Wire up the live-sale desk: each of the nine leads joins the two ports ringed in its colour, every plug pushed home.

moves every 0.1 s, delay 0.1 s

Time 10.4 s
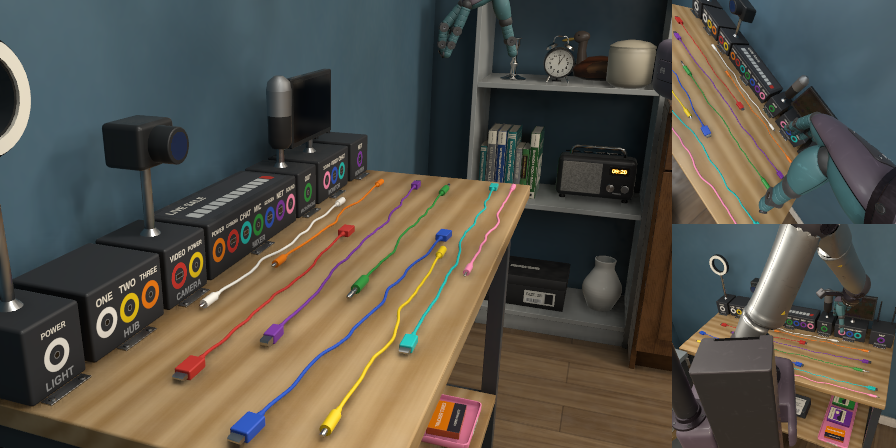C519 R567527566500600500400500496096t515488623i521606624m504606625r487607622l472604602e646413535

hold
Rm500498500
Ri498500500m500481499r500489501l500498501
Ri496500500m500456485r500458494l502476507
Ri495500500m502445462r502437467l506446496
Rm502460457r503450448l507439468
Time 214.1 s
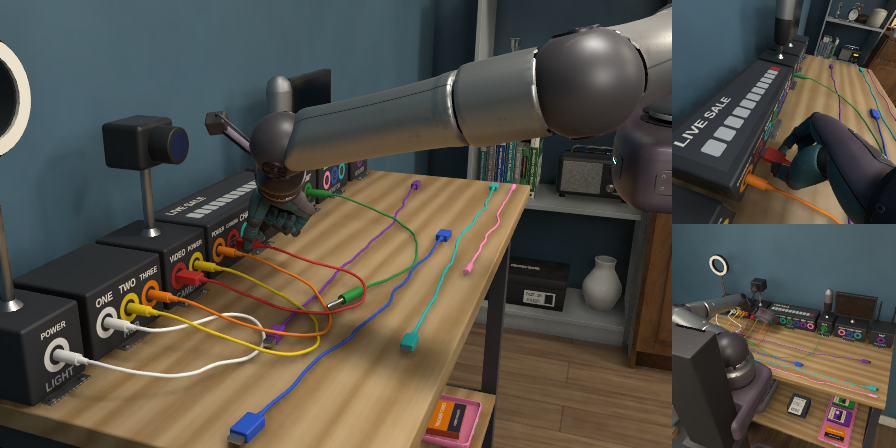C519 R475588492458588520539498592007t517532624i515562626m507545562r490542556l478542551e561521411

R497499502
R496499501
R496500501t500514496i502485495
R497500501t501517495i503482494
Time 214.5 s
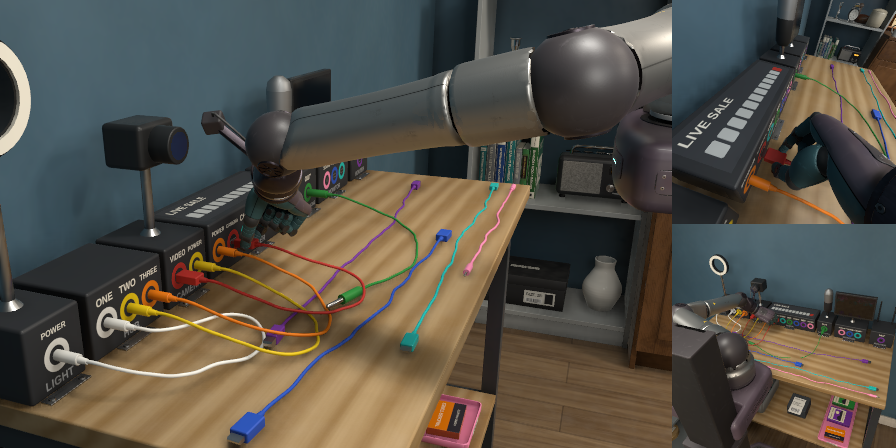C519 R473588493458589520540498592006t516532624i515562626m507545562r490542556l478542551e560521412

Rt502519493i504480492
Rt503522492i504477491
R499499501t504524491i504475489
Rt505526490i505472488
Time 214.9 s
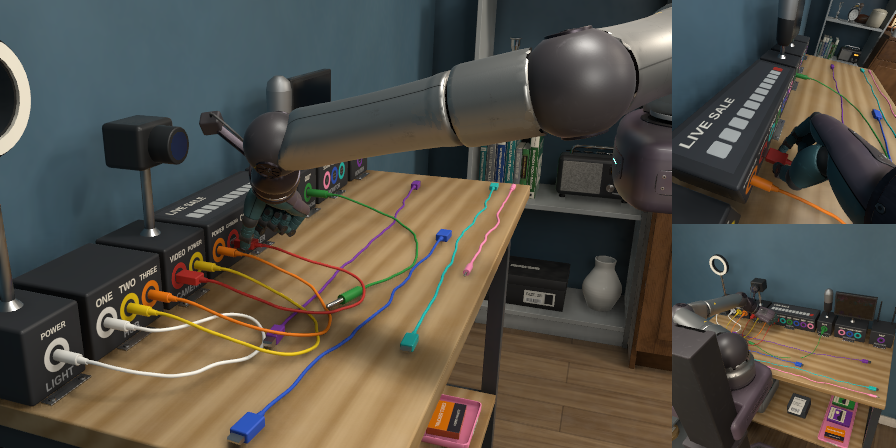C519 R473588493458589520540498592006t514533624i515562626m507545562r490542556l478542551e560521413

hold
Ri501472487r499501500
Rt507526490
R502499500
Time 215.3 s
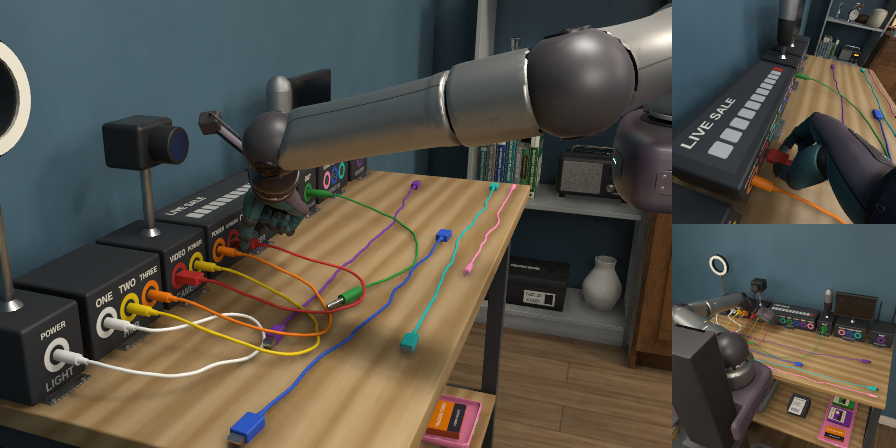C519 R473588493458589520540498592006t514533624i515561626m507545562r490543556l478542551e559521413

R505499499
R510499497
R514500495t504525490i505475490
R514499495t502518494i503483494r500500499l500500499
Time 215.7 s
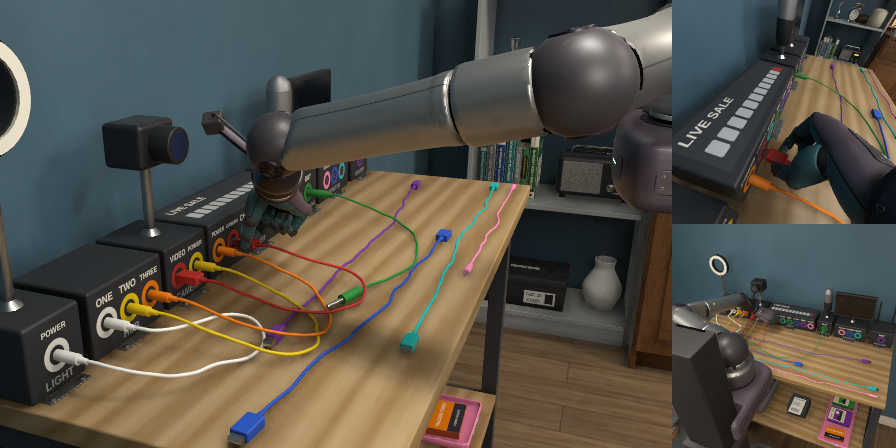C519 R474588492458588520539498592006t517532625i515561625m507545562r489543556l478542551e560521412

R509499497t500513496i502488496
Ri502487496
hold
Rt501512496
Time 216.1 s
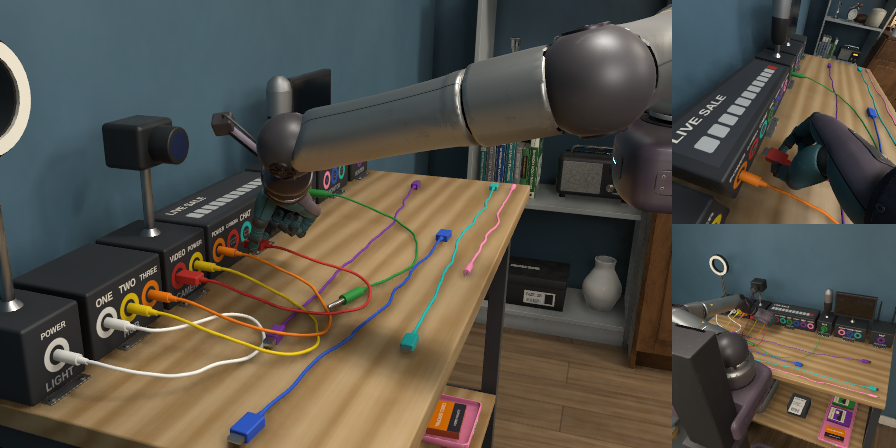C519 R477588491458588520539498592006t517532624i515562626m507545562r490543555l477542550e563520410

hold
hold
hold
R499499501500499502500
R497499502501499504500
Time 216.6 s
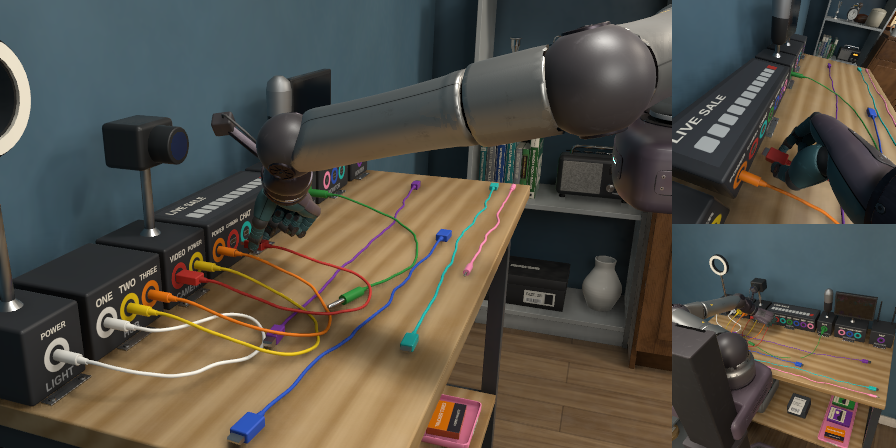C519 R477588491458588520539498592007t517532624i515562626m507545562r490543555l477542550e563520410

R495499502
R495499503500499503500
R495499503
R496500503
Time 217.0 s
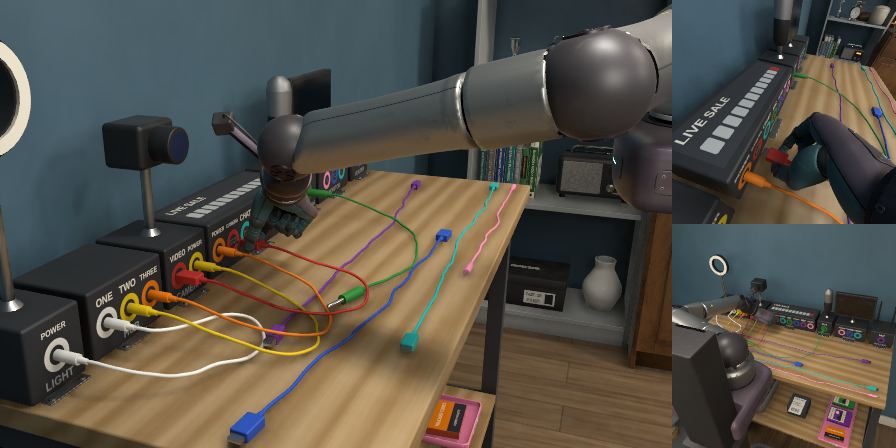C519 R475588491455587520539498592007t517532624i515562626m507545562r490543555l477542550e563521410

R496500502
R496499502
R497499502
R497499502
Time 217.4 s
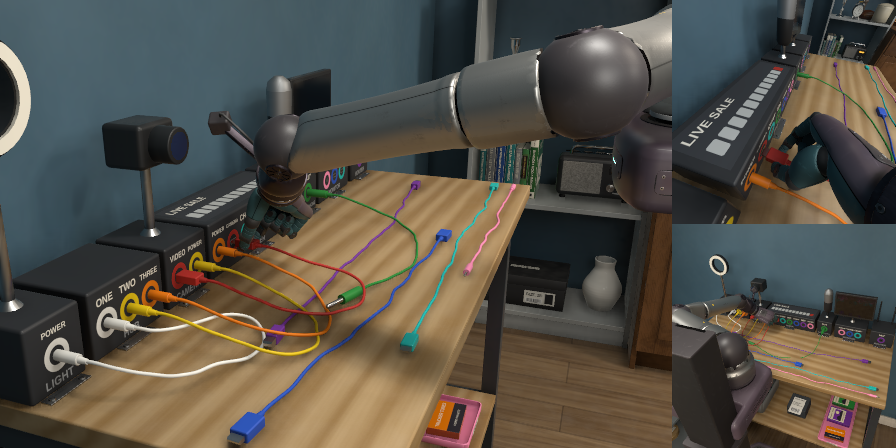C519 R473588492454587520538499593007t517532624i515562626m507545562r490543555l477542550e561521411

R497499502
R496500502t501514496i503484495
Rt501516495i503482494
Rt501514496i502484495
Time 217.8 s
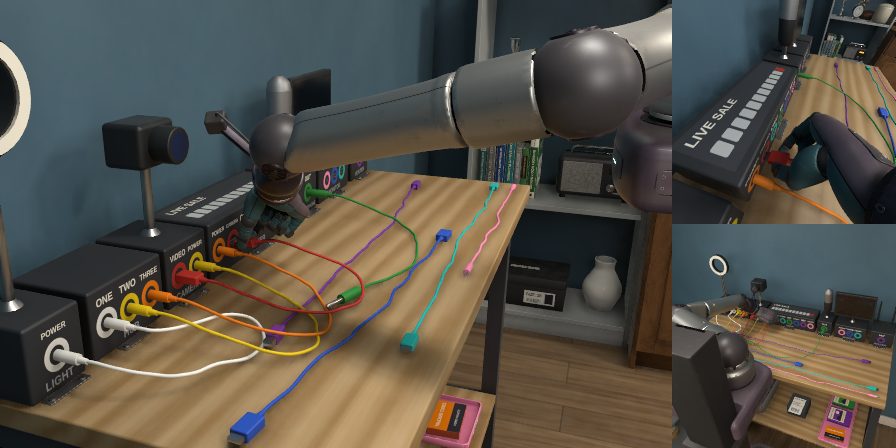C519 R472588493454587520538499593006t516532624i515562626m507545562r490543555l477542550e560521412

Rt501513496i502486495
hold
hold
hold
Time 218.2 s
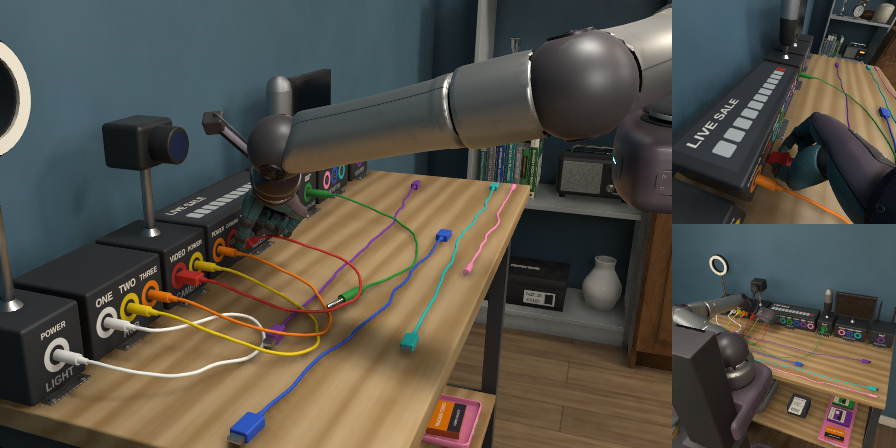C519 R472588493454587520538499593007t515532624i515561626m507545562r490543555l477542550e560522412

R503499500
R506499499
R511499497
R514499496
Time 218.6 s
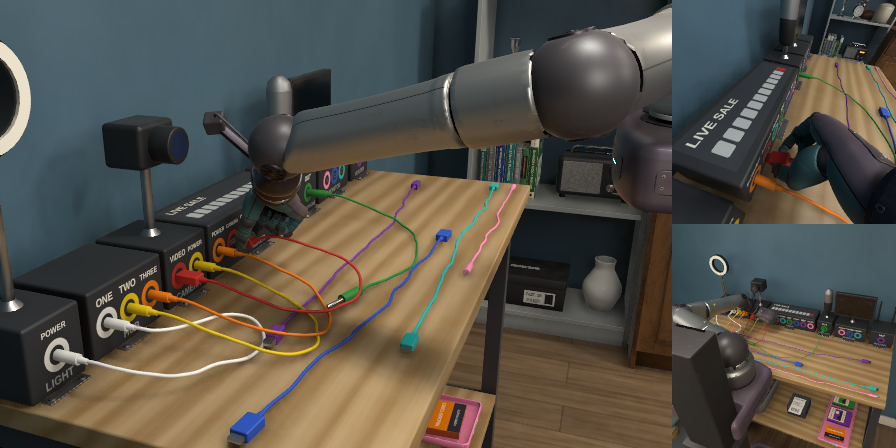C519 R472588493454587520538499593007t515532624i515561625m507545562r490543555l477542550e561521412

R512499497
hold
hold
R501499500
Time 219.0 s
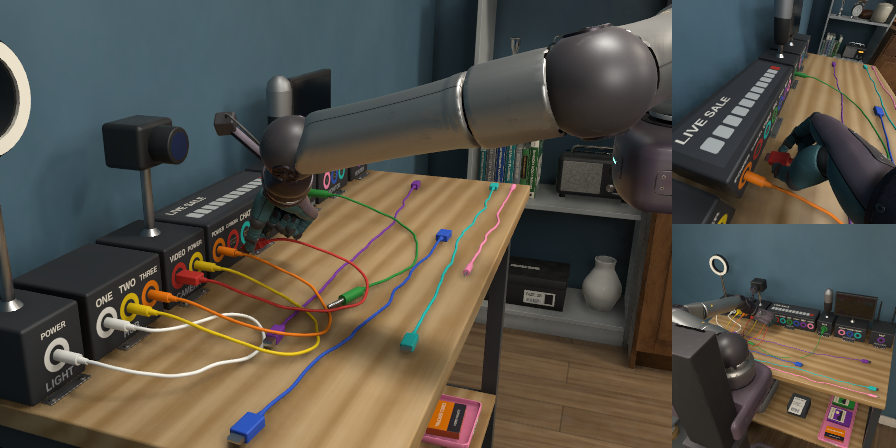C519 R475588491454587520538499593007t515532624i515561625m507545562r490543555l477542550e563521409

hold
hold
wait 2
R503502502506503517500e520531488
R504504504511505532500
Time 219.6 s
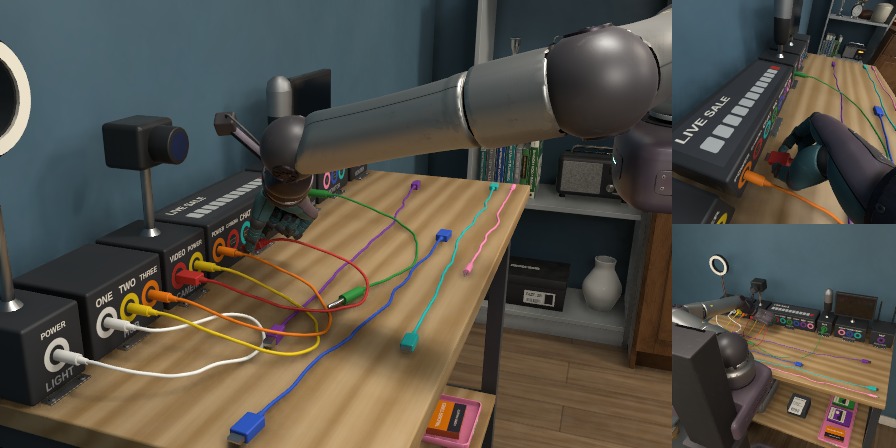C519 R475588491454587520538499593007t515532624i515561625m507545562r490543555l477542550e563521409

R503503504511504533500t501515496i502485495
R500500503507502524500t501513496i502487496
R498499503503501513500e509517499
R497500503
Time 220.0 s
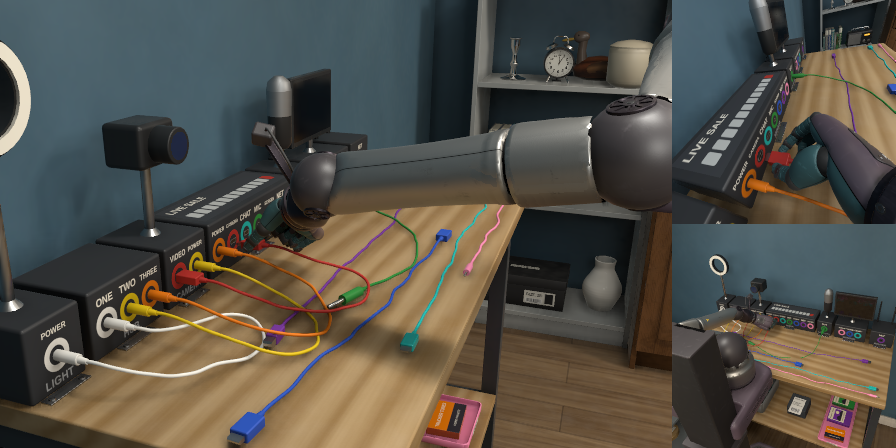C519 R475589493431566530542502591007t515532624i515561625m507545562r490543555l477542550e573537405

R497499503
R497499502
R496499501
R496500500
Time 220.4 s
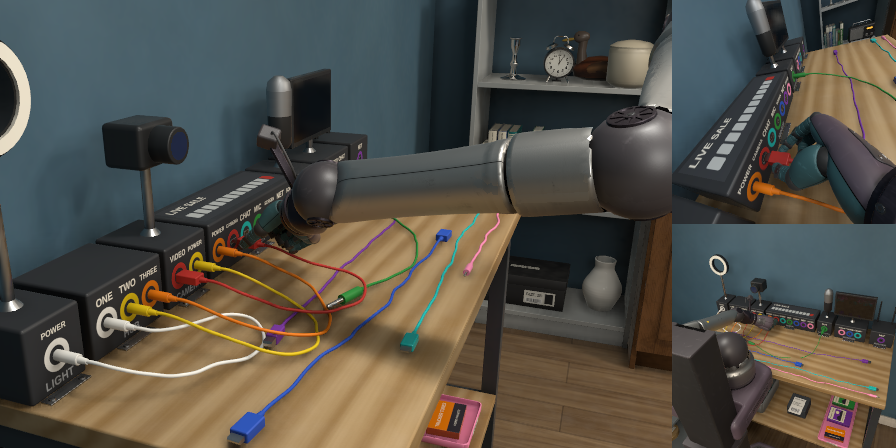C519 R474589493428562531542503591007t515532624i515562626m507545562r490543555l477542550e573538405

R496499500
R495499500t502516495i503484494
Rt502518494i503481493
Rt503521493i504478492
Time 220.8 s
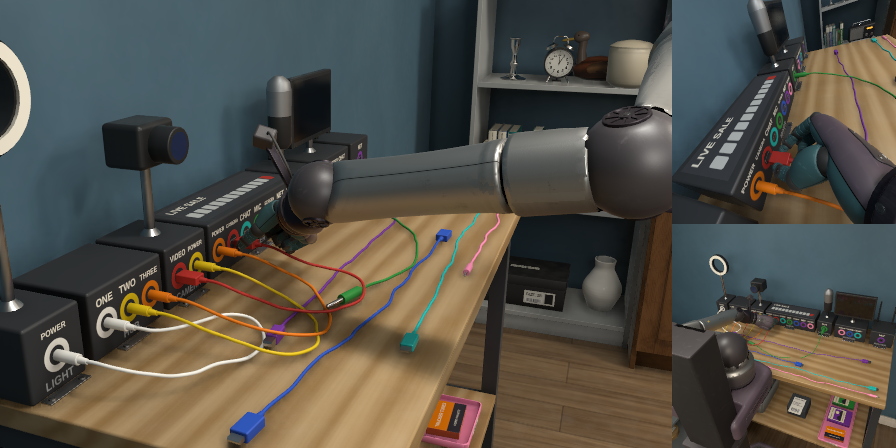C519 R472589493428562532542503590006t514532624i515562626m507545562r490543555l477542550e572538406

Rt503523492i504476491
Rt504526490i505474489
Rt504526490i505472488
hold
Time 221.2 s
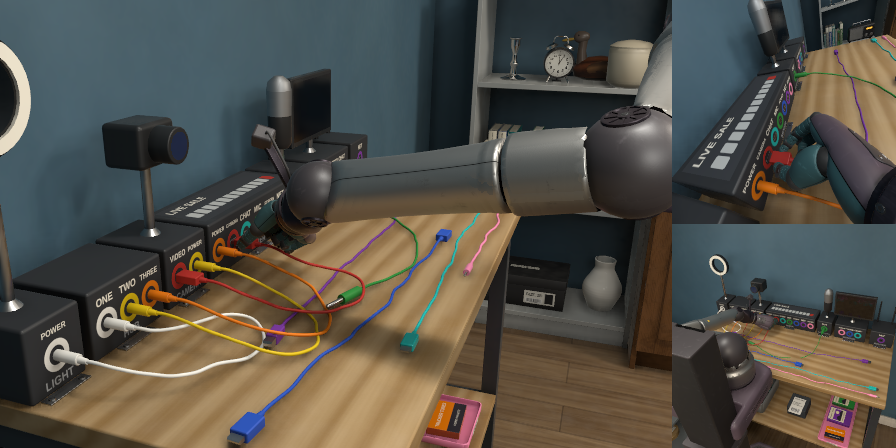C519 R472589493428562532543503590005t513533624i515562626m507545562r490543555l477542550e572538406

R503500498500499499500
R511500495499499497500
R524499494498498495500
R537498496497498492500
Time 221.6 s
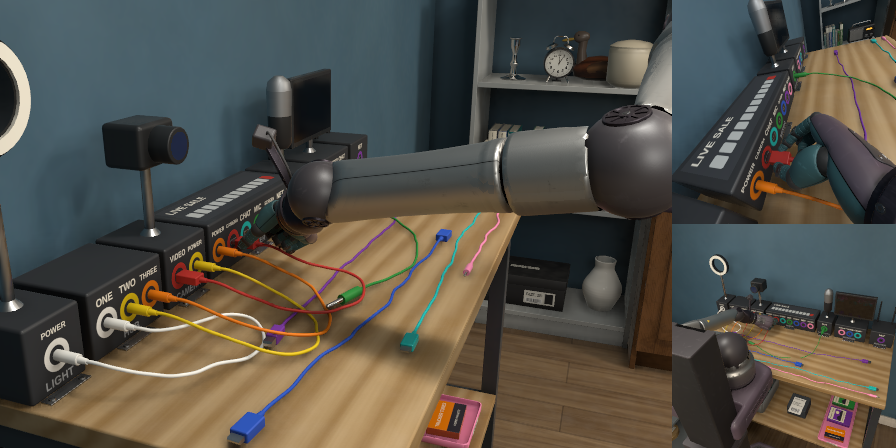C519 R473589493429563531542503591005t513533624i517562626m507545562r490543555l477542550e573538405

R548498501496498490500t504520493i502479492
R552498506496498489500t503517495i501482494
R554498511496498489500t503519493i502479492
R554498514496498489500t503522492i503476491
